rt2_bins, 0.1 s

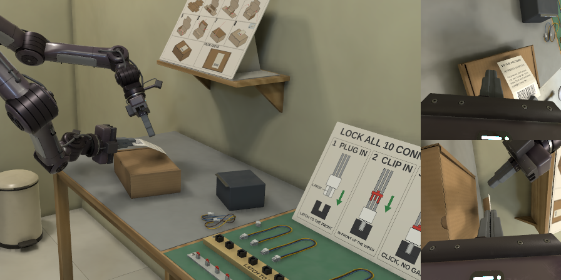R 554 -1 941, 92 36 -13, 14 0 99, 0. L 643 81 939, 25 -49 -84, -34 -85 40, 0. Base. Camera 180 -1549 1452, 37 88 -30, 93 -38 3

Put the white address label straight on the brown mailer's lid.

0 128 128 128 128 128 128 254 128 128 128 128 128 128 255 128 128 128
